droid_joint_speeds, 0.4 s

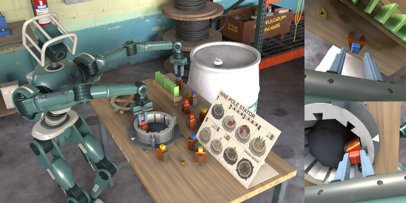R joints 108 -19 -117 57 -57 74 -82, 459 147 103, 0 0 -100, -52 -85 0, 22. L joints 102 79 -101 49 89 -89 -130, 383 709 120, 2 6 -100, -98 18 -1, 39. Torso joints 380. Base. Camera 1310 -1026 1130, -47 71 -53, 85 53 -5

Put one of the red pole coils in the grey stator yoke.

[-0.03, 0.00, -0.02, 0.01, -0.02, -0.03, 0.01, 1.00, 0.00, 0.00, 0.00, 0.00, 0.00, 0.00, 0.00, 0.65, 0.000, 0.000, 0.000, 0.000]
